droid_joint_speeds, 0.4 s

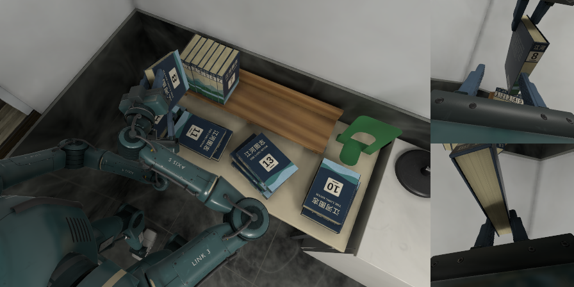R joints 73 28 -73 122 8 -70 54, 526 18 1158, 90 40 -16, -44 86 -27, 27. L joints 40 2 -85 79 -84 -107 -87, 478 16 1022, 72 39 57, 41 -91 9, 62. Torso joints 417. Base. Camera 262 -359 1695, 30 24 -92, 49 -87 -7

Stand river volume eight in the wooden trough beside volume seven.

[0.05, -0.32, 0.09, -0.19, 0.06, -0.12, 0.14, 0.99, -0.11, -0.15, 0.24, -0.22, -0.53, 0.04, 0.00, 0.44, 0.002, 0.000, 0.000, 0.000]
